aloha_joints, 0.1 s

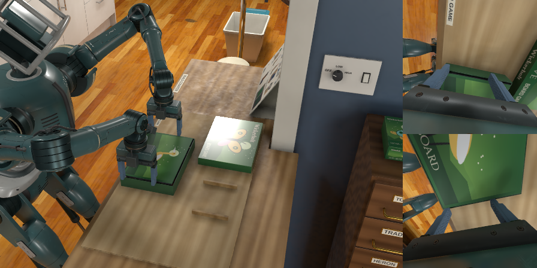R joints 114 24 -112 108 -72 74 -13, 399 -65 61, -1 -2 -100, 100 0 -1, 90. L joints 127 44 -130 118 -73 70 152, 399 203 61, 1 3 -100, 100 0 1, 90. Torso joints 347. Base. Camera 846 -1043 992, -20 79 -58, 97 25 1
[2.217, 0.766, -2.263, 2.052, -1.268, 1.218, 2.646, 0.82, 1.987, 0.413, -1.959, 1.885, -1.256, 1.289, -0.228, 0.82, 0.347, 0.000, 0.000, 0.000]

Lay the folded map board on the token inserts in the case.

[2.217, 0.785, -2.253, 2.056, -1.254, 1.205, 2.625, 0.82, 1.984, 0.431, -1.950, 1.899, -1.258, 1.263, -0.234, 0.82, 0.347, 0.000, 0.000, 0.000]
